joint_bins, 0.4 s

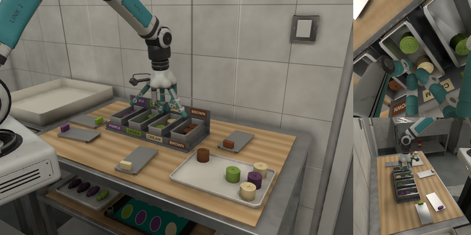R joints -7 32 97 1 48 -5, 625 83 120, 5 2 -100, 98 21 5, 10, tips 0 -13 147, 113 -37 129, 8 11 147, -8 11 147, -111 -36 131. Torso joints 713. Base. Camera -31 -641 492, 65 65 -39, 70 -71 -2

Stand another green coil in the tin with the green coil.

128 127 129 130 127 135 24 128 126 127 128 128 128 130 131 129 126 130 128 128 128 128 128 128 128 128
